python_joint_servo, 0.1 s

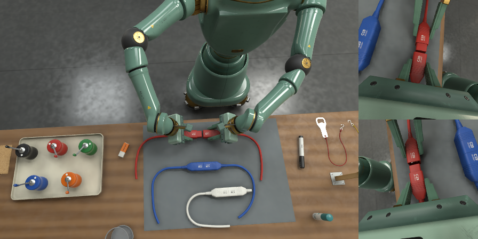R joints -60 133 49 74 -51 70 -108, 593 -275 22, 1 56 -83, 100 0 0, 33. L joints 91 -12 -76 40 -105 75 -70, 595 -182 22, -3 -61 -80, -100 5 -1, 33. Torso joints 226. Camera 865 -329 1020, -32 2 -95, 6 100 0
right.servo_j([-1.046, 2.330, 0.853, 1.293, -0.898, 1.226, -1.877])
right.gripper.move(0.033)
left.servo_j([1.581, -0.209, -1.330, 0.702, -1.829, 1.316, -1.217])
left.gripper.move(0.033)
torso.move(0.226)

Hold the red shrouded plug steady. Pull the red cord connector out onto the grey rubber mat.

right.servo_j([-1.020, 2.315, 0.819, 1.327, -0.882, 1.172, -1.826])
right.gripper.move(0.023)
left.servo_j([1.575, -0.193, -1.336, 0.743, -1.845, 1.291, -1.146])
left.gripper.move(0.001)
